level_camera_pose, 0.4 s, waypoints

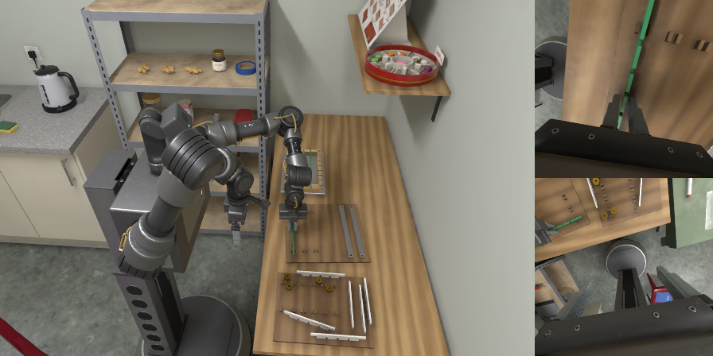R -91 936 832, 0 100 0, -12 0 -99, 110. L 94 1236 1096, 0 100 0, 100 0 0, 15. Base. Camera 1268, -1 66 75, 100 1 0
R477734458500600500488500401110 L524809524500600500600500500015 B500500500

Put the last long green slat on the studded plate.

L524809524500600500600500500000
